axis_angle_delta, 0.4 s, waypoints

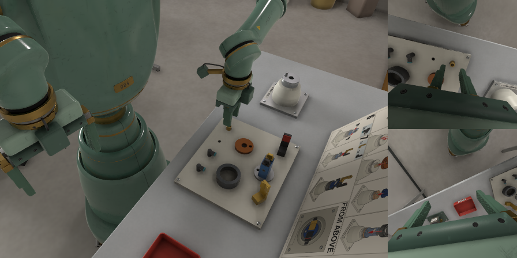R 348 -250 226, 0 0 -100, 0 100 0, 110. L 375 175 49, 0 0 -100, -23 97 0, 34. Base. Camera 703 -303 635, -47 48 -74, 71 70 0

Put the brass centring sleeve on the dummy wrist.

right position: 0.0 0.0 0.0
left position: -0.1 0.0 -3.5; rotation: 0.85 -0.53 0.01 0.5
base: 0.0 0.0 0.0
